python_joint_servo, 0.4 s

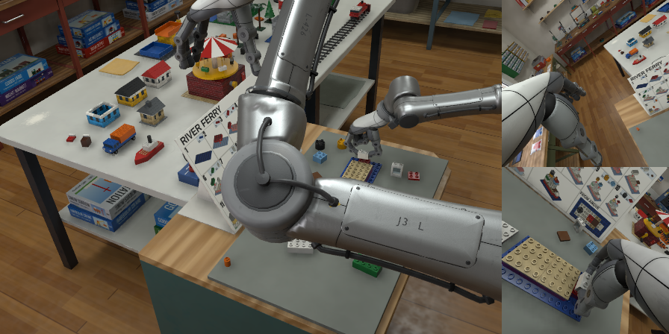R joints 4 60 -20 96 45 -50 24, 553 -553 67, -9 0 -100, 100 -4 -9, 14, tips 16 30 122, 18 71 123, 7 48 68, -11 47 60. L joints 88 25 -38 95 52 -116 67, 675 -5 599, 0 0 -100, -100 0 0, 104, tips 9 10 133, 25 -112 135, 6 -113 135, -11 -113 131. Torso joints 914. Base. Camera 293 661 957, 37 -71 -60, -90 -42 -6
right.servo_j([0.070, 1.050, -0.347, 1.669, 0.785, -0.866, 0.427])
right.gripper.move(0.014)
right.move_thumb(0.016, 0.030, 0.122)
right.move_index(0.018, 0.071, 0.123)
right.move_middle(0.007, 0.048, 0.068)
right.move_ring(-0.011, 0.047, 0.060)
left.servo_j([1.535, 0.434, -0.671, 1.661, 0.906, -2.019, 1.166])
left.gripper.move(0.104)
left.move_thumb(0.009, 0.010, 0.133)
left.move_index(0.025, -0.112, 0.135)
left.move_middle(0.006, -0.113, 0.135)
left.move_ring(-0.011, -0.113, 0.131)
torso.move(0.914)
base.move(0.000, 0.000, 0.000)

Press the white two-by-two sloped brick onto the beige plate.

right.servo_j([0.077, 1.028, -0.354, 1.629, 0.752, -0.856, 0.433])
right.gripper.move(0.000)
right.move_thumb(0.017, 0.050, 0.115)
right.move_index(0.021, 0.052, 0.115)
right.move_ring(-0.011, 0.046, 0.060)
